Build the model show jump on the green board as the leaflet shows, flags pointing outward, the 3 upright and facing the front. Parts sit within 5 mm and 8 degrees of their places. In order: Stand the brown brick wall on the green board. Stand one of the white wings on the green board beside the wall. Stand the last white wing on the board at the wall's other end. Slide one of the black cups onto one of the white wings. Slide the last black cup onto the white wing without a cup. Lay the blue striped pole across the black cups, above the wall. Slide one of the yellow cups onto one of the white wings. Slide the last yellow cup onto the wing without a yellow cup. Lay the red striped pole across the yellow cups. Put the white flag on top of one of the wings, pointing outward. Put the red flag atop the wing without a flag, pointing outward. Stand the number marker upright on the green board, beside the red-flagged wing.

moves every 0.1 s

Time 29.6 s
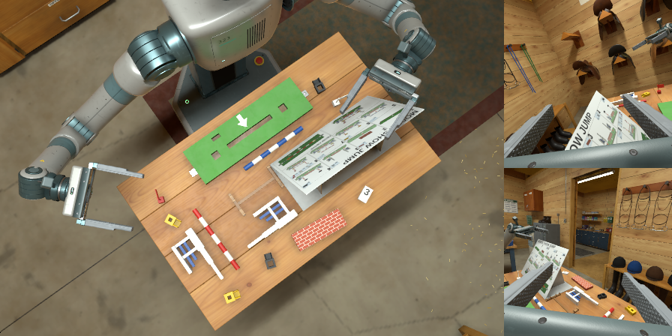C583 R426787263598507482482508402128e361850327 L575789315443507418421524557128e620847428

R500500501500500500460 L500501501
R504501501500500501460
R509502501499499502468
R521504500499498504500
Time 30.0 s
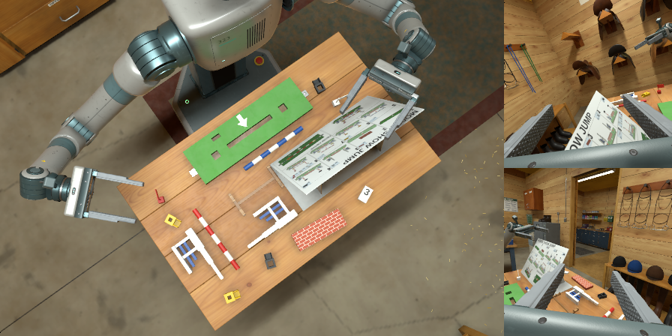C583 R427787263598508483482508402086e361850327 L575789315443507418421524557128e620847428

R534506498498496506500
R548508497498495508500
R558510496497494510500
R564512496497493512500
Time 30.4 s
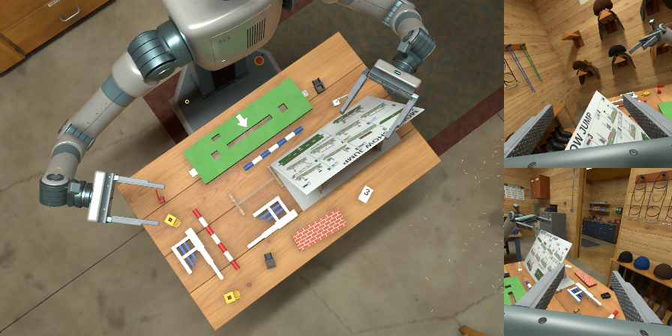C583 R444790261598517488488504401086e360846321 L575789315443507418421524557128e620847428

R566513496496492512500 L500500502
R566515495497492512500
R565516495497492512500
R564518495497493511500
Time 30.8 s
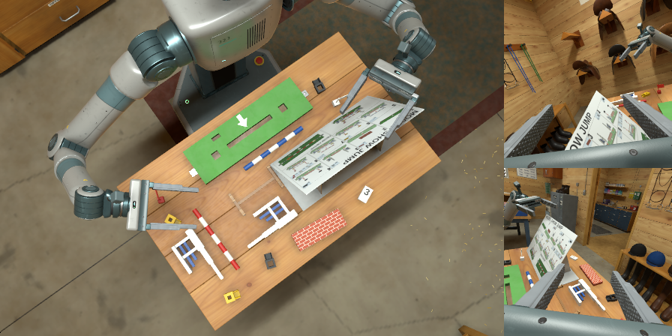C583 R463794259596529496496500400086e359834307 L575789315443507418421524557128e620846428

R561519496497493511500
R558521496497493510500
R554521496497493510500
R553522496497493509500e542494454
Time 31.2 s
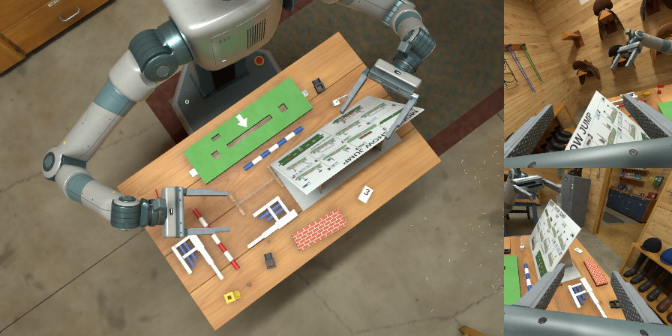C583 R486801258591542505507496400086e362821292 L575789315443507418421524557128e620846428

R555524495497493509500e556508454
R558527496497492509500e568515455
R560530495497492510500
R560532496497492510500
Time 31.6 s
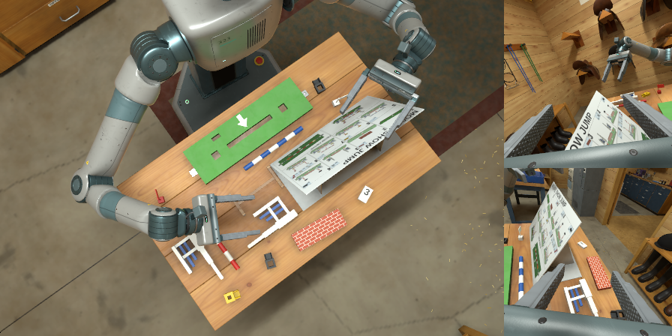C583 R503809256586551511515495401086e382824278 L575789315443507418421524557128e620846428

R559534496497492510500
R558535496498492510500
R556537496498491509500
R555538496498491509500
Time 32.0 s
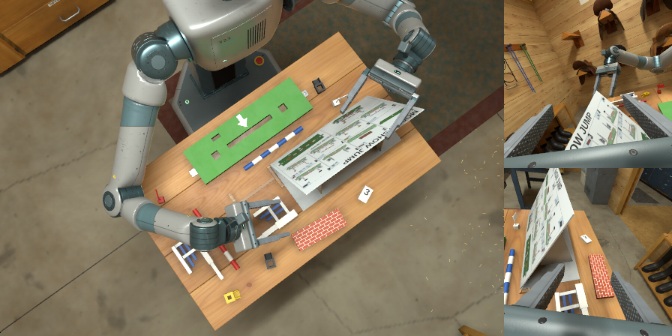C583 R523821254578560518526495404086e404827269 L575789316443507418421524557128e620846429

R554540495498492509500
R554540495498492509500
R554541495498492508500
R553541496498492508500
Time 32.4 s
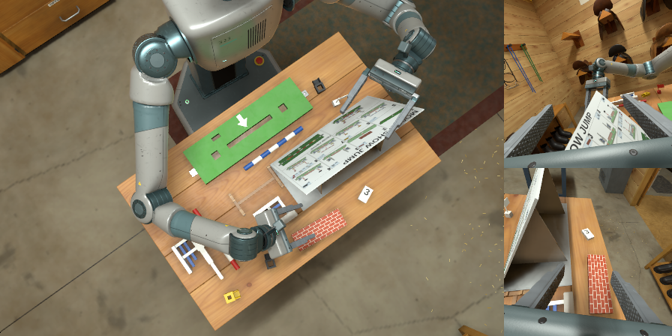C583 R541834252569568524537496407086e425828265 L575789316443507418421524557128e620846429

R550541496498492508500
R547538496498493507500
R540533497499494506500
R532528497499495505500
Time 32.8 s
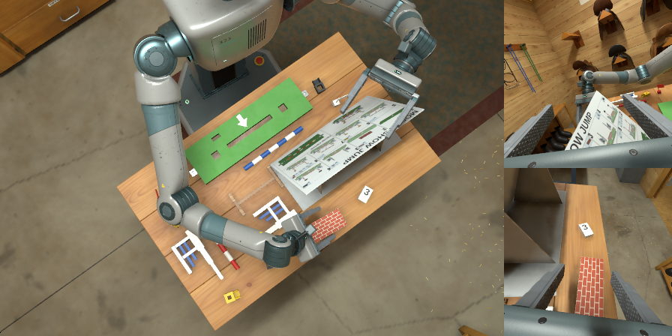C583 R559848251559575530546499411086e445827265 L575789316443507418421524557128e620846429

R522520498499496503500
R514513498499498502500
hold
R502502500
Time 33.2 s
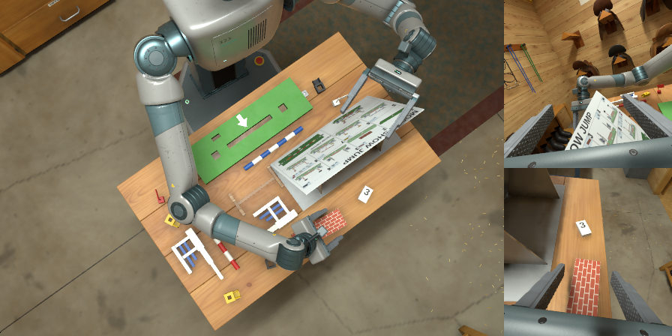C583 R564853250556577531549500413086e453826265 L575789316443507418421524557128e620846429

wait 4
R498501500
hold
hold
hold
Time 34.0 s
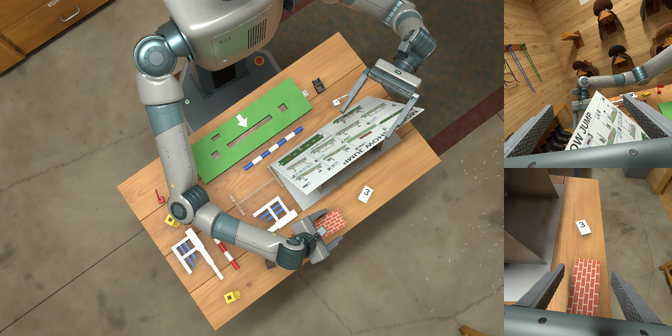C583 R564853250556577531548500412086e453826265 L575789316443507418421524557128e620846429

R502506503
R505513505500499500500
R509521507
R511525508
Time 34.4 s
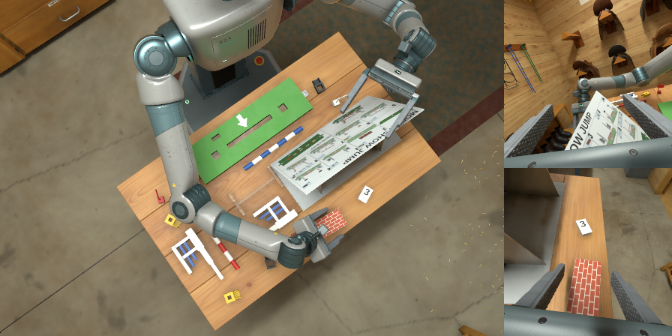C583 R565855251556577531549500413086e454828266 L575789316443507418421524557128e620846429

R513527508
R513526509e514512510
R510522507
R507517505
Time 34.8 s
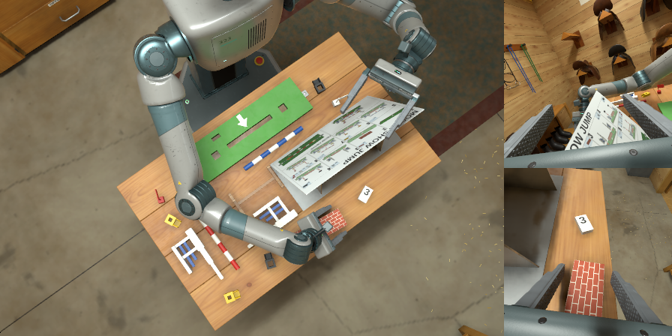C583 R570865254556577532549500413086e458832269 L575789316443507418421524557128e620846429

R503510503500500500500
hold
hold
hold
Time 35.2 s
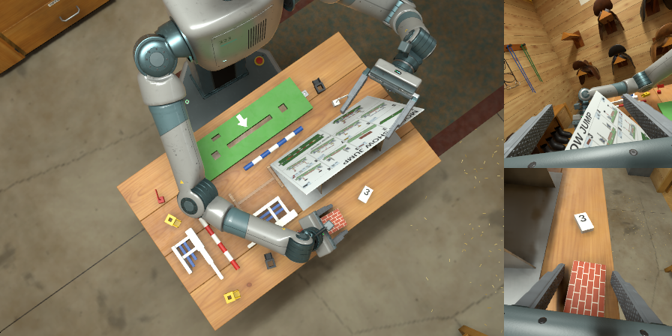C583 R571867255556577532549500413086e458833270 L575789316443507418421524557128e620846429

R499500500500500500460 L499501501500500500460
R499500500500500500460 L499501501500500500460
R499500500500500500460 L499501500500500500460
R499500501500500500490 L498500500500500500460
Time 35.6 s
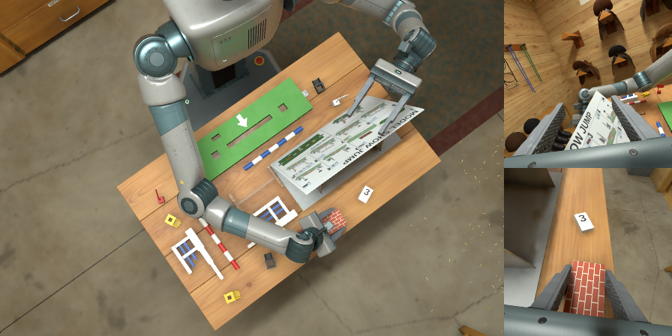C583 R571867255556577532549500413061e459833270 L575789316443507418421523557086e620846429

R499500501500500500490 L498500500500500500460
R499500501500500500490 L498500501500500500480
hold
hold
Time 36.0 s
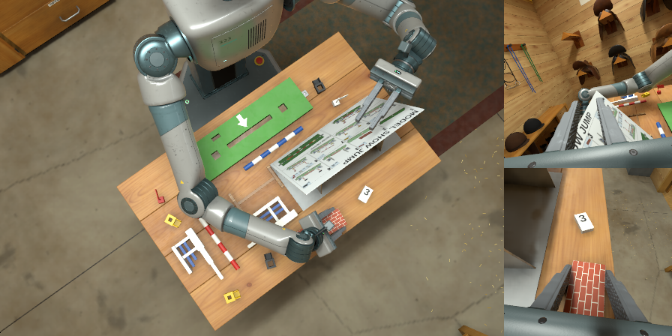C583 R571867255556577532549500413061e459833270 L575789316443507418421523557032e620846429

R499499500 L498500500500500499500
R499494500 L495498498500501496500
R499487500 L491494496500502492500
R498473500 L483488492499504485500
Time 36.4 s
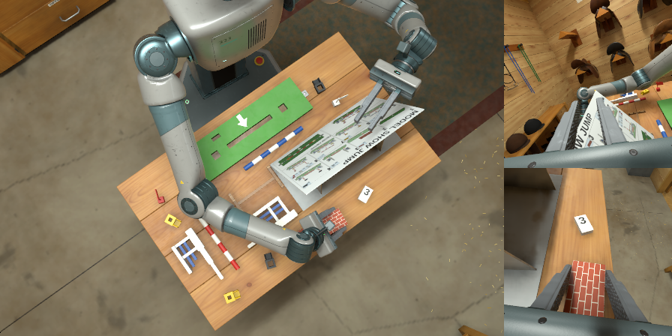C583 R572865255556577532549500413061e459832270 L574788315442510419423527558032e622845427

R498461500 L475483488499507478500e526463451
R498449500 L467479485498510471500e521460425
R498443500 L463477483498513467500e511460403
R498437500 L461478481497515465500e503453398
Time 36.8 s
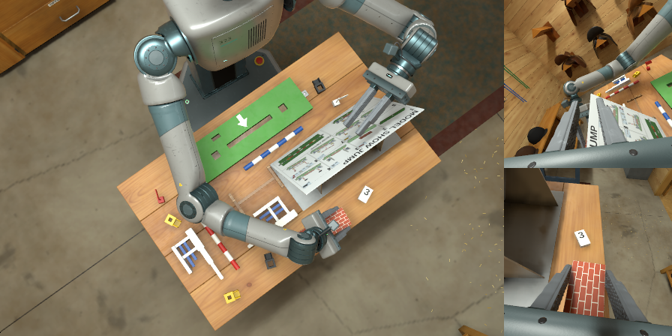C583 R571848255556577532549500413061e459825266 L563781309439528426443551565032e629833406

R498434501 L460480480497518463500
R498433503502501500500 L459485480497519464500e503431423
R498432506504503500500 L460490481497520466500e498433433
R497433511506505500500 L464496482497518472500
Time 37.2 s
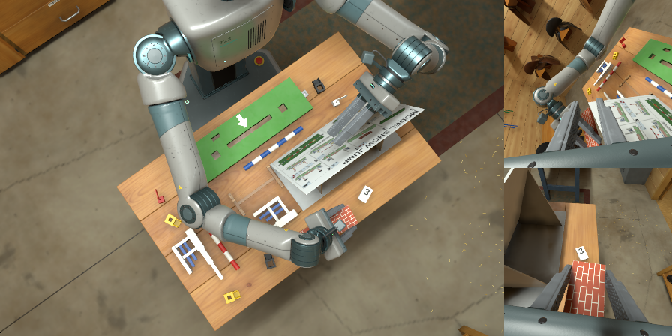C583 R571826255556576533547503412061e462814262 L550776302440551438484568571032e629813378

R497433514509507500500 L469501483497515478500
R496434518512509500500 L476504486498510486500
R496434522515511501500 L484505490499506491500
R494436528519514502500e507480497 L491503495
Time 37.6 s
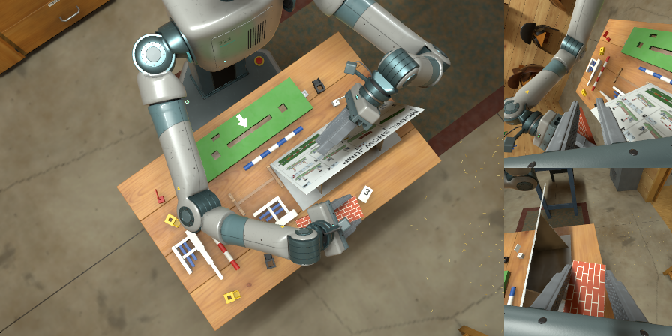C583 R570803261560571536537516408061e463805260 L543777297443560444505571571032e625803365

R493439534523516503500
R492449541529519504500
R491462546534520506500
R491480544534519506500
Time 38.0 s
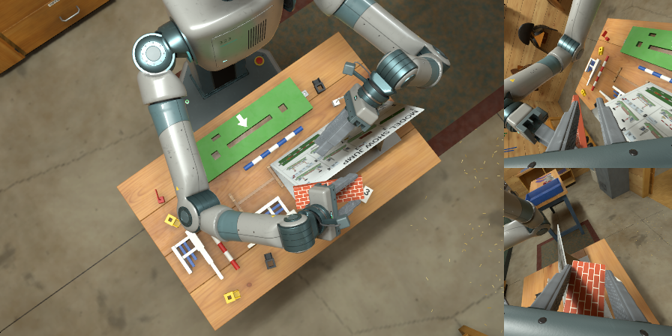C583 R568788273565563543518542411061e463803259 L542777297443560444505571571032e625802364

R492493538531515506500
R494501528524511505500 L499501501
R496503520517507504500
R498503512
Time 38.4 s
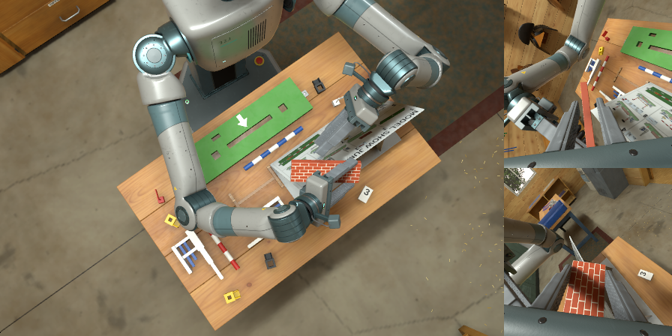C583 R566786284568552551501569428061e460811261 L542777297443560444505571571032e625803364

R498501507504501501500
hold
R499500501
hold
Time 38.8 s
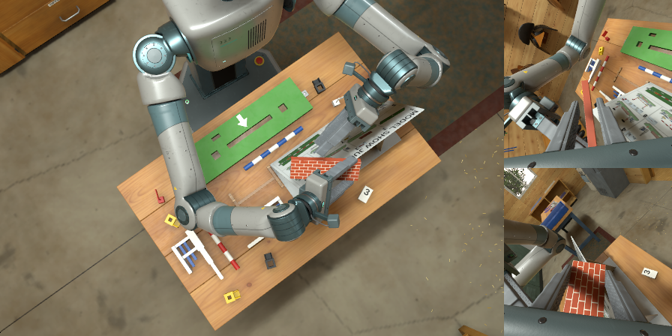C583 R566786285568551552501571429061e460812261 L542777297443560444505571570032e625803364

hold
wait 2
R499500502 L498501502
hold
hold
